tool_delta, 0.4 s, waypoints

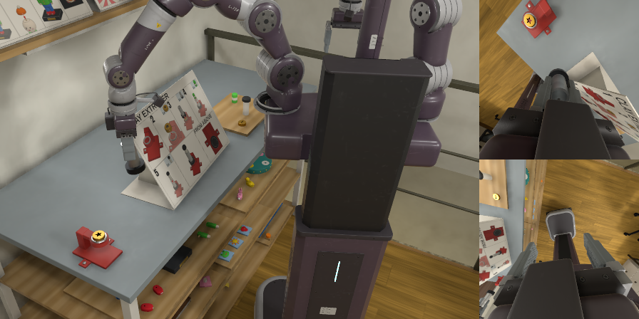R 347 519 1376, 0 100 0, 100 0 -5, 94. L -267 657 962, -1 100 1, -26 -1 97, 32. Base. Camera 909, 2 57 82, 100 -3 0

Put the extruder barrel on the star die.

R500500500 L598409564503514475491 B500500500
